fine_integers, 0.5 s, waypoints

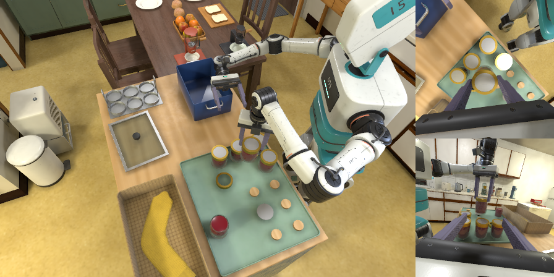R 508 -10 181, -26 96 -9, 96 27 0, 104. L 427 205 206, 1 -1 -100, -98 17 -1, 73. Base. Camera 553 795 1068, 4 -57 -82, -100 -8 0
50795,-961,18141,-10664,-13977,-9713,10440,42677,20469,20600,20173,-24058,198,7294,0,0,0

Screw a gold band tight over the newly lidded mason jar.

50788,-972,18142,-10674,-13975,-9737,10440,41760,22459,10529,21606,-22773,57,6695,1,0,-3
